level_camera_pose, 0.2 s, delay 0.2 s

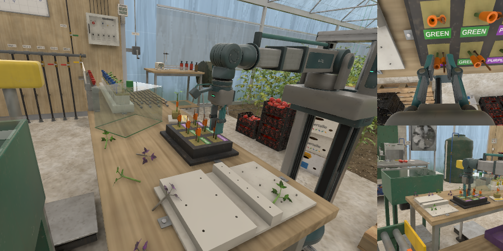R 108 227 605, 0 100 1, -46 -1 89, 22. Camera 1174, 2 35 94, 100 -7 0
R527557401500600501454499589022

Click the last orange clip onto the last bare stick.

R527557401500600501454499589033
